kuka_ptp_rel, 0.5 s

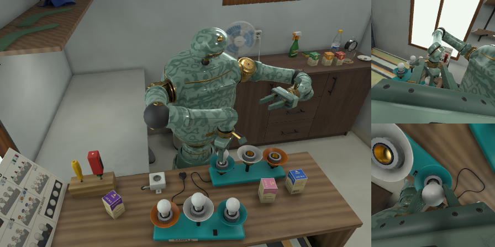R joints 121 26 -111 122 -104 85 -147, 387 -83 153, 0 -1 -100, 53 -85 1, 48. L joints 64 67 -47 126 -37 46 -77, 401 108 365, 1 -100 0, -100 -1 0, 42. Torso joints 278. Base. Camera 1027 -581 949, -71 35 -61, 47 88 -3

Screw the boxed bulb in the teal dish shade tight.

R: PTP_REL {A1 -3.87, A2 0.96, A3 4.03, A4 0.26, A5 -4.44, A6 4.78, A7 57.86}
R: GRIP(43.4)
L: PTP_REL {A1 -0.16, A2 0.13, A3 0.13, A4 0.01, A5 0.16, A6 0.09, A7 -0.21}
